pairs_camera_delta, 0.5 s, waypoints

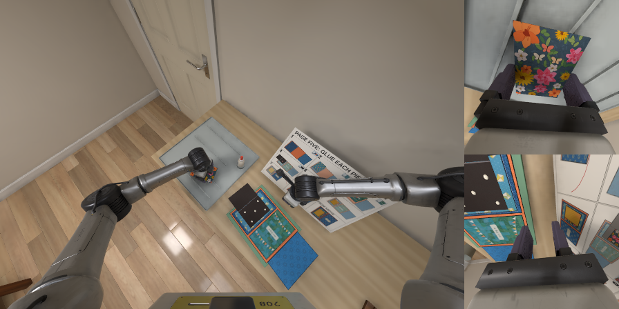R 252 185 677, 2 41 91, 70 -65 28, 36. L -135 89 791, 0 41 91, 35 -86 38, 86. Base. Head 0 66. Camera 802, 0 -41 -91

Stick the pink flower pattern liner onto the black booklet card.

R: position x=+0 y=+0 z=+0 | L: position x=+0 y=-5 z=-12 rotation rx=-0.1 ry=+0.0 rz=+0.0 grip=-2
